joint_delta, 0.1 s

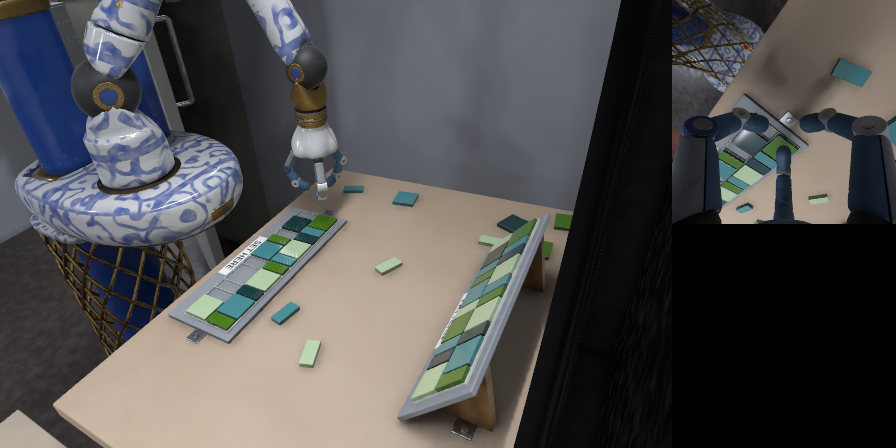R joints -58 32 -28 128 32 30 -9, 342 194 50, -5 -1 -100, 97 23 -5, 38, tips 0 -27 133, 24 14 133, -24 13 133. Torso joints 595. Base. Camera 865 -470 523, -50 67 -55, 84 53 -12

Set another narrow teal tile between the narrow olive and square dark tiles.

R457534522434489505532501t500500500i500500500m500500500 B500500500
